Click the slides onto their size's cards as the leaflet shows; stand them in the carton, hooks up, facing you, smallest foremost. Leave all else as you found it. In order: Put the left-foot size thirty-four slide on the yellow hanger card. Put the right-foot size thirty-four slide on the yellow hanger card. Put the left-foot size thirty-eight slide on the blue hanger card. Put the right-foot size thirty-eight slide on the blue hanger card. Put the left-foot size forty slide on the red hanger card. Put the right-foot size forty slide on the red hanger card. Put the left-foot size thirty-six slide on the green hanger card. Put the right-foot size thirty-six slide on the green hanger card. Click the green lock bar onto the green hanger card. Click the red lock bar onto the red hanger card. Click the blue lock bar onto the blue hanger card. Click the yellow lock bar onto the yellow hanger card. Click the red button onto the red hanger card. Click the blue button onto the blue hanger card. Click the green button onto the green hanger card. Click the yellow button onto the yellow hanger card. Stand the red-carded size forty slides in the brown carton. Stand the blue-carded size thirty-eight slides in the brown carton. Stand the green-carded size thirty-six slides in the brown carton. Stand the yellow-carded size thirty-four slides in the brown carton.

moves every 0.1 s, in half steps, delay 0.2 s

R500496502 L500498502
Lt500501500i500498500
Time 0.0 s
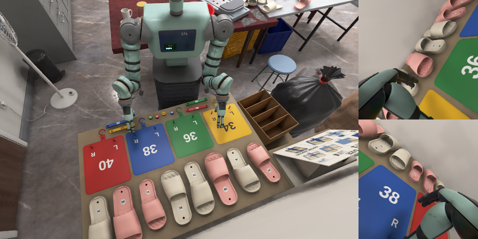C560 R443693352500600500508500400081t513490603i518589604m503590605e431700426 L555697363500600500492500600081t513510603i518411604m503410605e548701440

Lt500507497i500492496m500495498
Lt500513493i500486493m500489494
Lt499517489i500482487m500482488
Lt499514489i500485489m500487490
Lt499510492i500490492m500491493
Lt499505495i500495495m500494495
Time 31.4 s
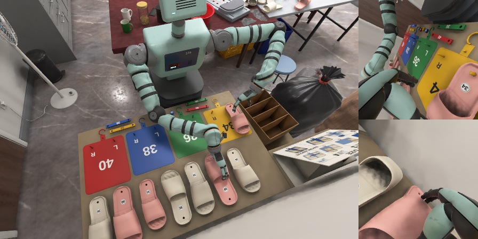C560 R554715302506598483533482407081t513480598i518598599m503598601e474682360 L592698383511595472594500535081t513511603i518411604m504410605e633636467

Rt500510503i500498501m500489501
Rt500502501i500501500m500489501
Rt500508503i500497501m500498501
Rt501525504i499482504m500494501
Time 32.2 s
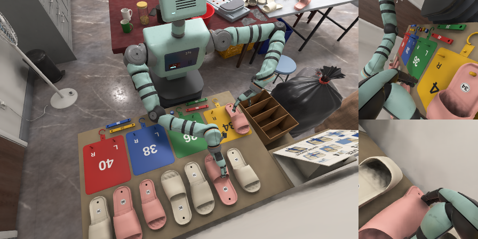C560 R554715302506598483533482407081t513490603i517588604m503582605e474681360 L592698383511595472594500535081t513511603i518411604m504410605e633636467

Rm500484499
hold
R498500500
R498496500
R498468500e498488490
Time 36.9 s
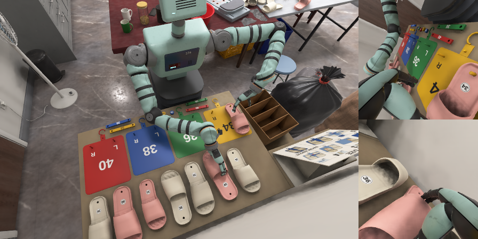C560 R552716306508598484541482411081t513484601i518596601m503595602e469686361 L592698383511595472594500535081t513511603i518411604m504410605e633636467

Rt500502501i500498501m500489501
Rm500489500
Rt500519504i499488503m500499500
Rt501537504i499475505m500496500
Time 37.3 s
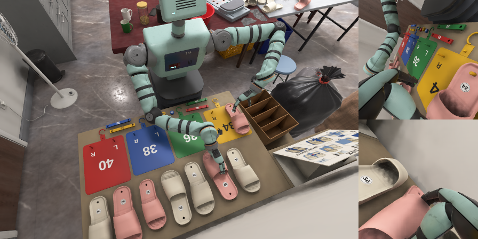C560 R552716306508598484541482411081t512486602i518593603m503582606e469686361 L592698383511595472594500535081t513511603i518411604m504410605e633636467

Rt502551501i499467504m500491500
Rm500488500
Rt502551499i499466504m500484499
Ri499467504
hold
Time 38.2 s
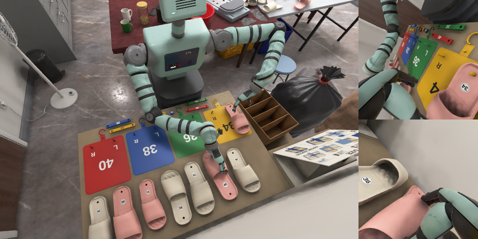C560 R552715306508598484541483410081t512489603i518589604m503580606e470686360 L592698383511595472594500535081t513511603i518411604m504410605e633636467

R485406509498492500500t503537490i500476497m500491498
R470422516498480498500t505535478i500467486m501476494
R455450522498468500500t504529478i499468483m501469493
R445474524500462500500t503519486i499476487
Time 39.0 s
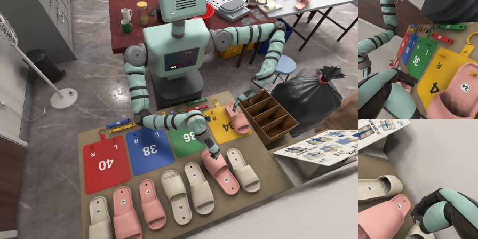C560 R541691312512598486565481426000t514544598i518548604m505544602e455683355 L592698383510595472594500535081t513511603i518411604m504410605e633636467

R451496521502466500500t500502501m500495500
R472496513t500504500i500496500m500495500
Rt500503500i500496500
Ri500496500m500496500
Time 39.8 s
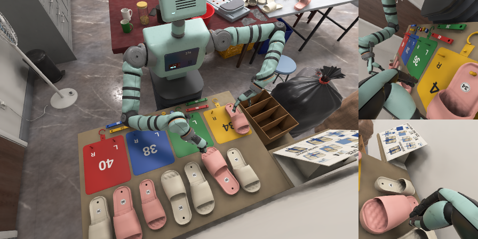C560 R529691317515598490584481448000t512535605i518544606m503543605e440684355 L592698382510595472594500535081t513511603i518410604m504409605e633637467

R417514446475470509500t500461496i499536495m501538496 L529498438474500490500
R415514444473468509500t500476495 L526498442474500492500
R413514445473470509500i499514496e454498514 L520498456481498493500
R413514445473470509500i500508497m500504499e464500513 L512498477489498496500
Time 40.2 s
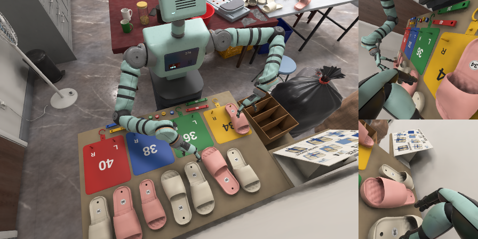C560 R515694307514596477592479467070t513497605i519578607m503582607e428683357 L598698371515590458594500534081t513517600i517408603m504404602e633643464

R415514444474468511500e469496510
R413514445474468511500e477494506 Li500497498
R415514444471470509500 Li500497498
R415516444472470511500 Li500497498
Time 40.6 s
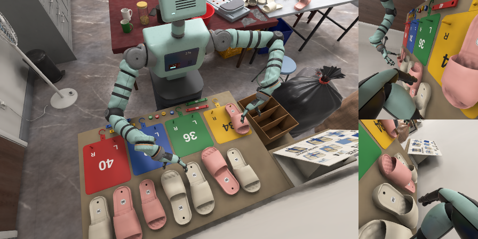C560 R496698294514591462598482495081t513487602i518589604m504592604e419683360 L601698365518585450594501535081t513517600i517408603m504404602e633646462

R415518446474468511500 Li500497498
R417524446473470509500 Li500496498
R424534451475474509500
R447548467483482507500
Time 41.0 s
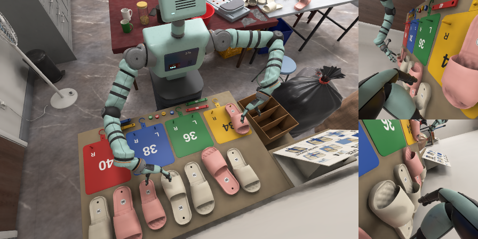C560 R478701281520583448597490521081t513487602i518588604m504592604e416681360 L601698365518585450594501535081t513517600i517408603m504404602e633646462

R473556485491490506500
R491536496
R498508502496500503500
hold
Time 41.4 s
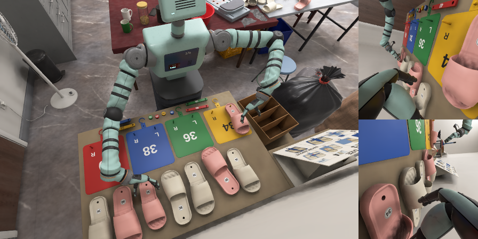C560 R466712272525577441593497536081t513487602i518588604m504592604e420681358 L601698365518585450594501535081t513517600i517407603m504404602e633646462

R498496502
hold
hold
R500496502e491484496
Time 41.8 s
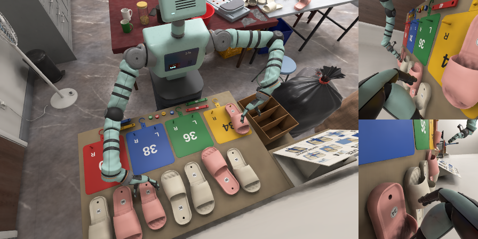C560 R466713272524576440593499537081t513487602i518589604m504592604e420682359 L601698365518585450594501535081t513517600i517407603m504404602e633646462

Re478468492
Re476460490
R498496502e480460489
Re484460489
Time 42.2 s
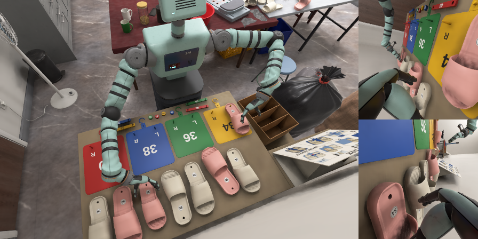C560 R466713272524576440593499536081t513487602i518589604m504592604e417678358 L601698365518585450594501535081t513517600i517407602m504404602e633646462

Re488460488
Re492460487
Re496466489
hold
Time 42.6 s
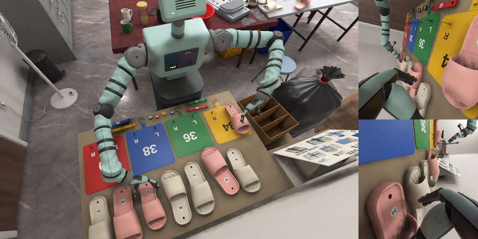C560 R466713272524576440593499536081t513487602i518589604m504592604e412669356 L601698365518585450594501535081t513517600i517407602m504404602e633646462

hold
hold
R501526504
R501552504
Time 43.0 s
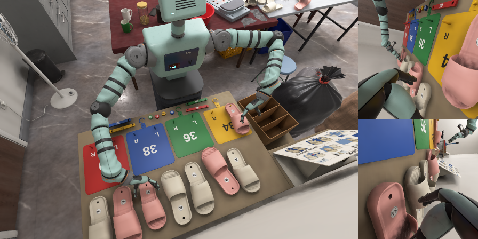C560 R466713272524576440593499536081t513487602i518589604m504592604e411665355 L601698365518585450594501535081t513517600i517406602m504404602e633646462

R501554504
R501544504 Li500498498
R501524504 Li500499498
hold
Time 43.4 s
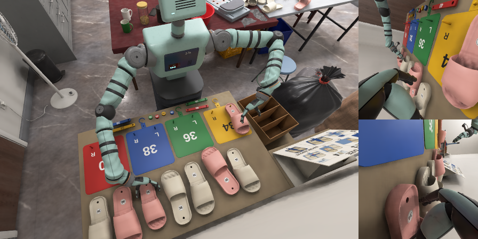C560 R466723272525576440593499537081t513487602i518590604m504592604e414670355 L601698365518585450594501535081t513517600i517406602m504404602e633646462

Li501498498
R498496502t500502501i500497501m500496501 Li501497498
Rt500507503i500491502m500491501 Li501497498
Rt500511502i500487501m500487501 Li500497498
Rt500511502i500490500m500488500 Li500497498
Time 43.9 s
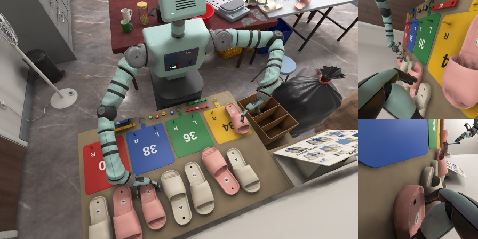C560 R466726272524576440593499537081t513487602i518589604m504592604e416672355 L601698365518585450594501535081t513517600i518408603m504404602e633646462

Rt500497499i500505498m500488500 Li500497498
Rt500503501i500504500m499500500 Li500496498
Rt501522502i500492501m500496500
Rt502543500i499477502m500492500
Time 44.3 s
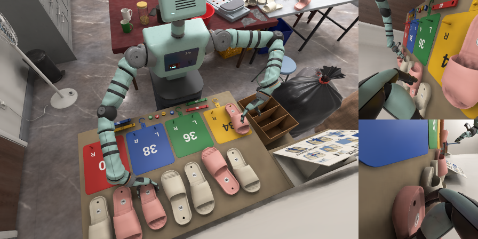C560 R466726272524576440593499537075t513493604i518580605m504580605e416672355 L601698365518585450594501535081t513517600i518408603m504404602e633646462

Rt503550494i499469499m501484499 Li500497498
Rm500481498 Li500497498
R500496502502500500500t502546493 Li500497498
Li500497498
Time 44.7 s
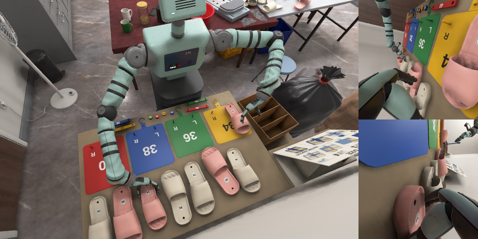C560 R466726272524576440593499537071t513498605i518580606m503582605e416672355 L601698365518585450594501535081t513517600i518407603m504404602e633646462

Rm501481498 Li500497498
R498492502 Li500497498
R498466502e489478496 Li500497498
R501434504e477462496 Li500497498
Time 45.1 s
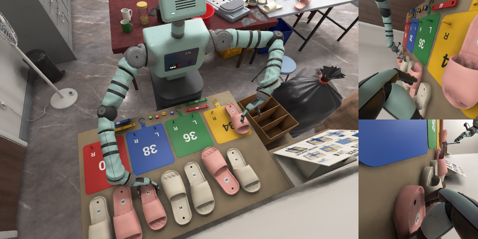C560 R466726272524577441593499536070t513498605i518580606m503582605e416672355 L601698365518585450594501535081t513517600i517408603m504404602e633646462

R503410508e471454499 Li500497498
R509402515e470450503 Li501497498
R529422535e467456510 Li501496498
R549450560
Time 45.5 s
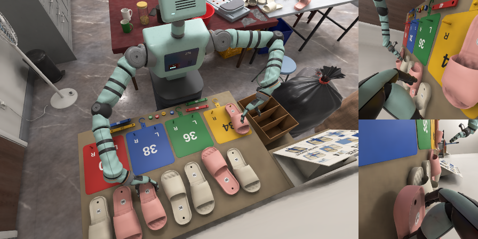C560 R466714273524577441593499536070t513498605i518580606m504582605e410664355 L601698365518585450594501535081t513517600i517408603m504404602e633646462

R562474574500500498500
R565490580500502498500
R568496581
R568496583e499474496 Li500497498
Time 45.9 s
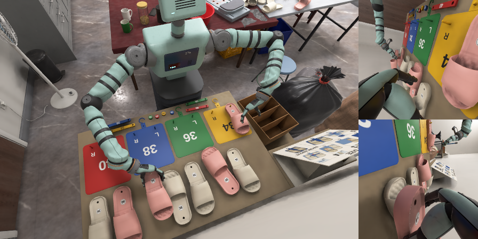C560 R476702284524577440593499536070t513498605i518580606m504582605e403656358 L601698365518585450594501535081t513517600i518408603m504404602e633646462

R568496583 Li500497498
R568496581 Li500497498
R568498581500500500500 Li500497498
R568498583 Li500497498
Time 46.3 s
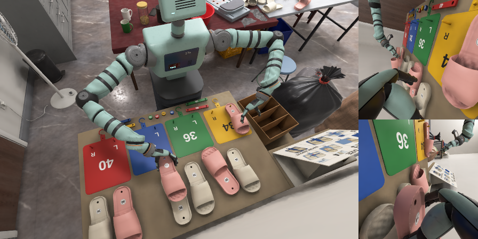C560 R491702302523576440594499535070t513498605i518580606m504582605e401650358 L601698365518585450594501535081t513517600i518408603m504404602e633646462

R568498583 Li500497498
R566498582500500498500 Li500497498
R566496582 Li500496498
R566494582
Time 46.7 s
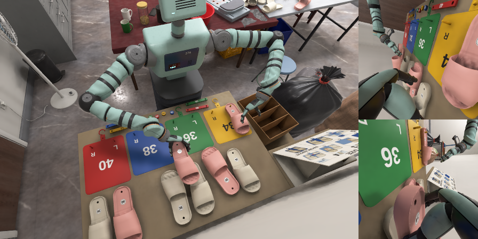C560 R506702319523576440594499535070t513498605i518580606m504582605e406651355 L601698365518585450594501535081t513517600i518408603m504404602e633646462

R568496581
R568498581500500498500 Li500497498
R565496580500502498500t501545494 Li500497498
R565496580 Li500497498
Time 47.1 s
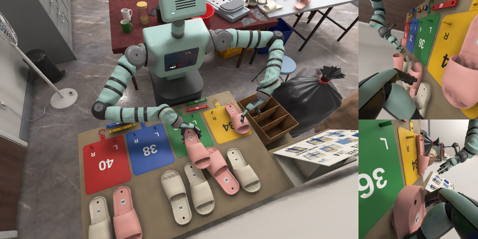C560 R521702337523576439594499534070t513498605i518580606m504582605e417663352 L601698365518585450594501535081t513517600i518407603m504404602e633646462

R566498582
R564498582
R564496582498500500500
R566496582
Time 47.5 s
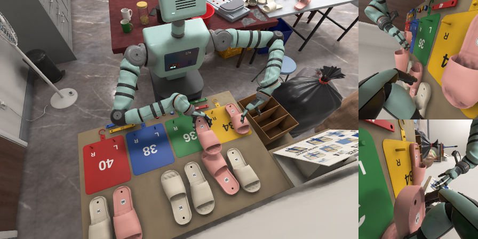C560 R536702355523576439594498533070t512498605i518580606m504582605e435673350 L601698365518585450594501535081t513517600i517408603m504404602e633646462

R566496582500500498500
R561502578500500498500
R546528561
R527552540
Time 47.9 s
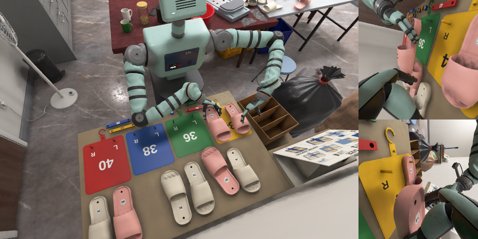C560 R551702372522576438595499532070t512498605i518580606m504582605e457681354 L601698365518585450594501535081t513517600i517408603m504404602e633646462

R511552518
R501538504
R496520501
hold
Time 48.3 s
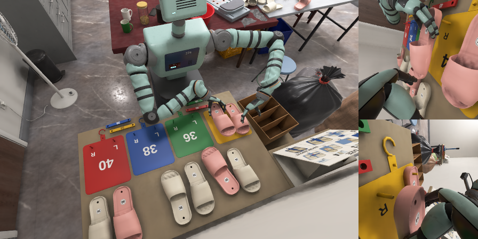C560 R558711382522575438595499532070t512498605i518580606m504582605e466688361 L601698365518585450594501535081t513517600i517407603m504404602e633646462

hold
hold
R498502502500504502500
R497506505501508504500
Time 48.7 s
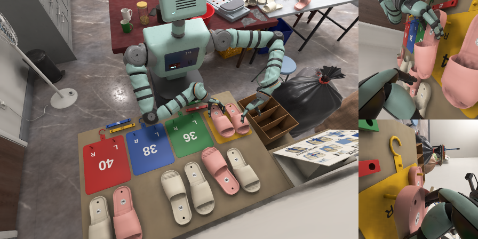C560 R558714382523575438594498533070t512498605i518580606m504582605e465689361 L601698365518585450594501535081t513517600i517407603m504404602e633646462

R497510505
R498510502t503544494 Li500497498
R498504500
hold
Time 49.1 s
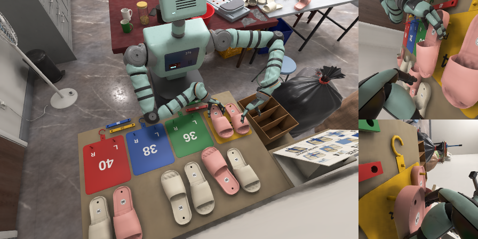C560 R558717382519576438596500529070t512498605i518580606m504582605e466690363 L601698365518585450594501535081t513517600i517407603m504404602e633646462

hold
R498516500
R498536500
R496538501e496506503
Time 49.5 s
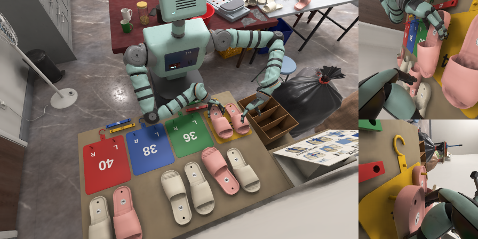C560 R558718382519576438596500529070t513498605i518580606m504582605e466691363 L601698365518585450594501535081t513517600i517407603m504404602e633646462

R496532503
R498528502500500502500
R496526503500500502500
R498526500t505547493m501483499
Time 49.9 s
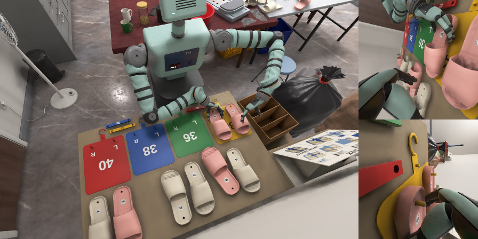C560 R558725382519576438596500529071t511498605i517580606m503581605e465692364 L601698365518585450594501535081t513517600i517407603m504404602e633646462

R497520496
R497510496
R499498496
R499488496
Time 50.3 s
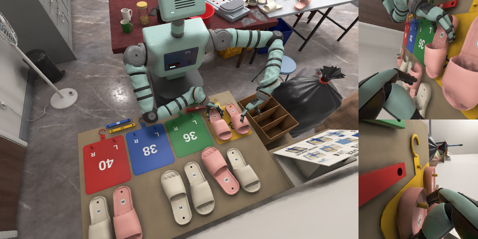C560 R558726383519576438596499529070t507498604i514580606m501581605e465693365 L601698365518585450594501535081t513517600i517407603m504404602e633647462

R498482498
R496484501
R496490503
hold
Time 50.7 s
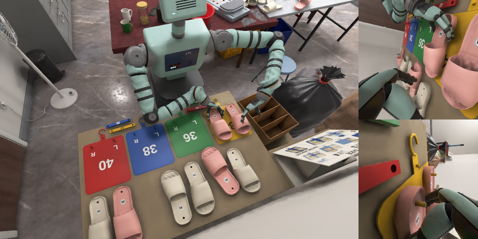C560 R558724382519576438596501529070t511498604i517580606m503581605e465693364 L601698365518585450594501535081t513517600i517407603m504404602e633646462

Rt502547493
Rt501536497i499478500m500487499
R498502502t500512501i500493501m500496500
R498506502t500499500i500501500m500501500
Rt500499500i500501500m500501500
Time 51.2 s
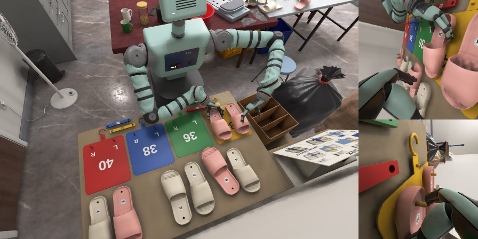C560 R558724382518576438596501529071t511498604i517580606m503582605e465692364 L601698365518585450594501535081t513517600i517407603m504404602e633646462

Rt500499500i500502500m500502500
Rt500499500i500502500m500502500 Li500498498
Rt500496499i500505499m500506500
Rt501494499i500507498m500506500
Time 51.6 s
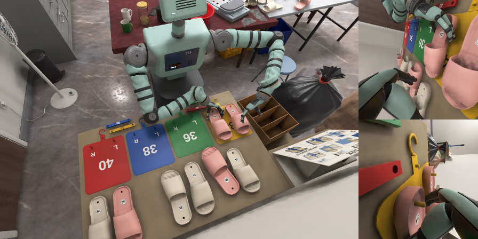C560 R558725382518576438596501529076t511495604i518583606m503584605e465693364 L601698365518585450594501535081t513517600i517407602m504404602e633646462

hold
Ri500503499 Li501497498
Li501497498
R498494500 L495496497i501497498
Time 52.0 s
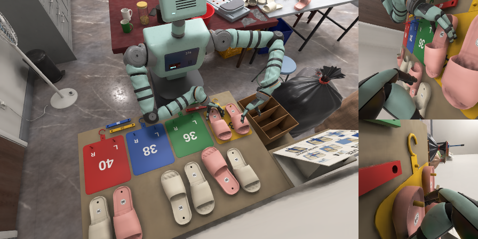C560 R558725382518576438596501529081t512489603i518590604m503590605e465693364 L601698365518585450594501535081t513517600i517408603m504404602e633646462

R498466500 L478498478i500497498
R496436501e512478486 L460500456i500497498
R493414497502502500500e515470483 L446502437i500496498
R486404490502506498500t500498498i500503498m500503498e509472482 L436502426
R461422475505516493500t500493496i500507496m500508496 L432500425
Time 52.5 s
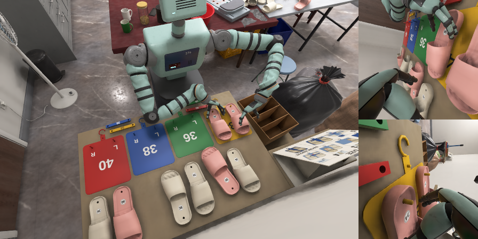C560 R558718382519576438596501529081t512488603i518590604m503590605e466690363 L597699360518585450594501535081t513517600i518408603m504404602e633650456

R435448457508526490500i500507496m500508496 L432500425i500497498
R421472443512530488500 L432500425i500497498
R416488438514534487500 L432502425i500497498
R414496438514536487500 L432502425i500497498
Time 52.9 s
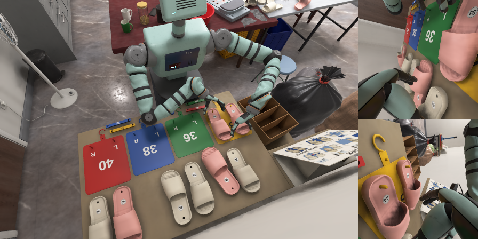C560 R550702376515578440598495519081t512484600i518595601m503596602e462688359 L583700343518585451594501535081t513517600i518407603m504404602e629659436

R414496440512536488500e407506505 L434502425i500497498
R414496438512534488500 L434502425i500497498
R414496438514534487500 L434500425i500497498
R412496441514536487500 L434502425i500497498
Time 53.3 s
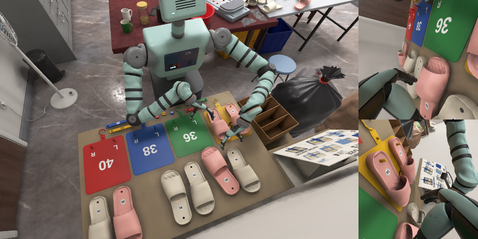C560 R532700363509583445599485493081t512482599i518597600m503598601e442691360 L569701325518585451594501535081t513517600i518408603m504404602e618664417

R412496441512536488500 L436502426i500497498
R412494443512534488500 L444500435i500497498
R413494445512534488500 L454500447i500497498
R411494447514536487500e419468527 L473498472i501496498
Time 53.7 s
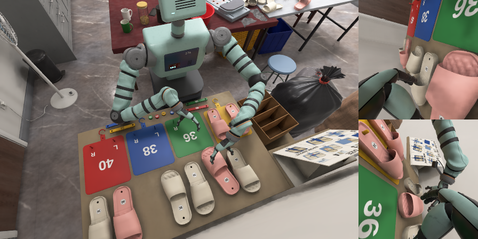C560 R513700349504588453591477466081t513482599i518597600m503598601e421689363 L555702308518585451594501535081t513517600i517408603m504404602e603665400

R411494447514536487500e422462530
R412494449512536488500e429462535
R412494451512534488500
R410494451512534488500 L502498502i500497498
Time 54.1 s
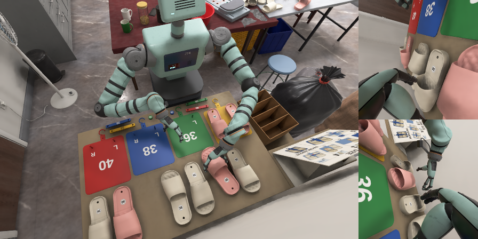C560 R493699337502593463576474440081t512482599i518597600m503598601e402682370 L548703301518585451594501535081t513517600i518408603m504404602e594665394

R410494449514536487500 Li500497498
R410494449514536487500 Li500497498
R410494451512534488500 Li500497498
R419494458510530490500 Li500497498
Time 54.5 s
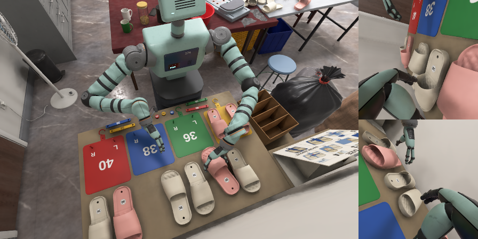C560 R473699325503596472555475420081t512482599i518597600m503598601e388672379 L548703301518585450594501535081t513517600i518408603m504404602e594665394

R435494467509526492500 Li500497498
R464496482506516497500 Li500496498
hold
R500496502
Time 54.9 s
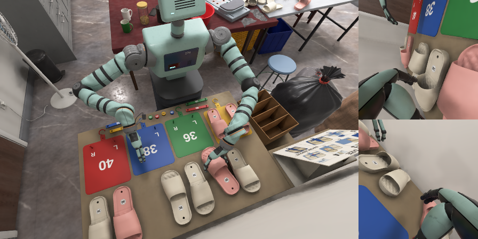C560 R455698316507598480533479408081t512482599i518597600m503598601e381664385 L548703301518585450594501535081t513517600i518408603m504404602e594665394

Li500497498
Li500497498
Li500497498
L501496504i500497498
R503498504 L503496504i500497498
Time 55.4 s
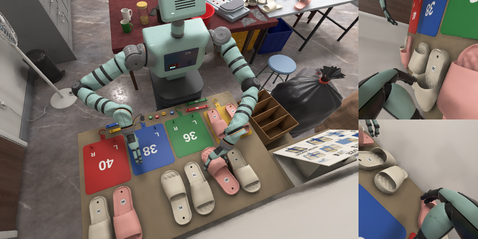C560 R454698315506598481531480407081t512482599i518597600m503598601e380664385 L548703301518585450594501535081t513517600i517408603m504404602e594665394

L503496504i500497498
R503496504 Li500497498
Li500497498
Li500497498
Li500497498 B500496500
Li501497498 B499483501
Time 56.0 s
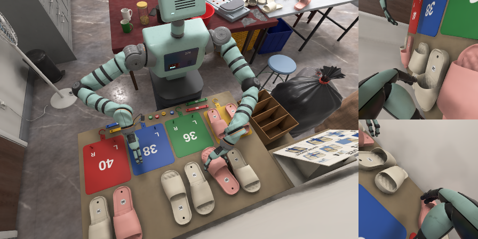C560 R454698315506598481531480407081t512482599i518597600m503598601e381664385 L548703301518585450594501535081t513517600i517408603m504404602e594665394

Li501496498 B499468501
B499457501
B498452502
B498455502
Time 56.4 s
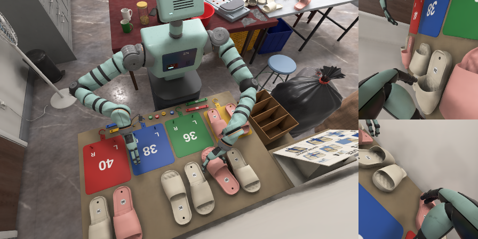C560 R449697314505598481531480407081t512482599i518597600m503598601e374664383 L544703299517585450594502535081t513517600i518408603m504404602e587665393

B499466501
Li500497498 B499483500
Li500497498
Li500497498
